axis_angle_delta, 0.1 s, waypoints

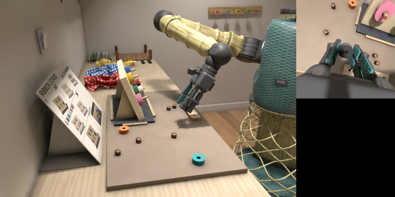R 732 -220 888, 42 -35 -84, -64 -77 0, 37. Base. Camera 1474 235 1262, -70 -61 -37, -65 76 -2

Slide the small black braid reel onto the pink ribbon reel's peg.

position: 0.1 -4.4 1.1; rotation: -0.64 -0.76 0.00 12.9; gripper: 0.0
base: 0.0 0.0 0.0
